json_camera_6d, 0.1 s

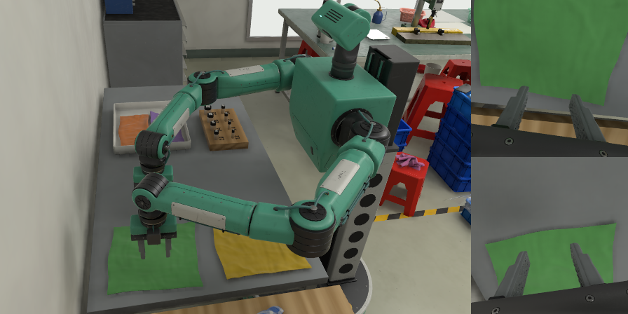R -244 135 1252, -7 81 58, 99 -3 17, 53. L -210 251 1087, -7 81 58, 99 -4 17, 53. Base. Camera 938, 6 -82 -57
{"right": {"position": [-0.244, 0.135, 1.252], "rotation": [-0.155, -0.581, 0.799, 0.986, -0.035, 0.166], "gripper": 0.053}, "left": {"position": [-0.210, 0.251, 1.087], "rotation": [-0.159, -0.579, 0.800, 0.985, -0.039, 0.168], "gripper": 0.053}, "base": [0.000, 0.000, 0.000]}

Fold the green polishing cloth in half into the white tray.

{"right": {"position": [-0.241, 0.151, 1.241], "rotation": [-0.155, -0.578, 0.801, 0.985, -0.031, 0.169], "gripper": 0.053}, "left": {"position": [-0.208, 0.267, 1.075], "rotation": [-0.160, -0.577, 0.801, 0.985, -0.039, 0.169], "gripper": 0.053}, "base": [0.000, 0.000, 0.000]}
